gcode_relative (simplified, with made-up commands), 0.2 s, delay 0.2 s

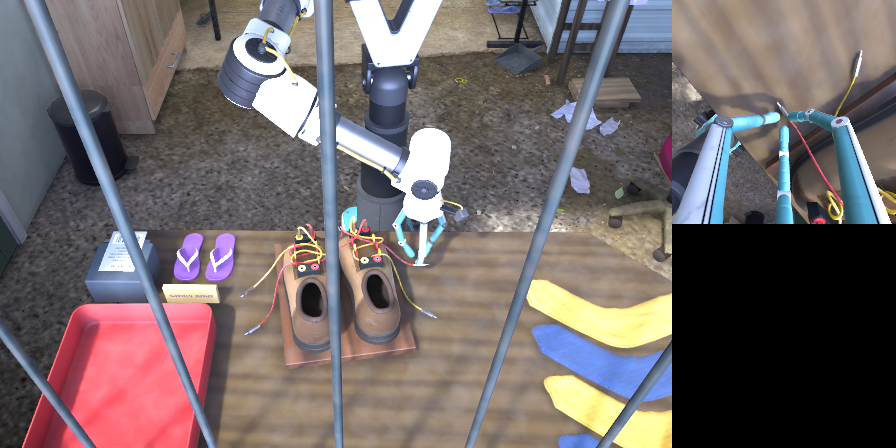R 465 -23 829, 0 1 -100, 34 -94 0, 15, tips 0 -14 199, 12 7 199, -12 7 200. Base. Camera 1298 -304 1835, -69 8 -72, 14 99 -2

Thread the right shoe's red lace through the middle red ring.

G91 G1 X1.5 Y-0.6 Z-10.6 A-0.4 B0.4 C2.8 S15.9
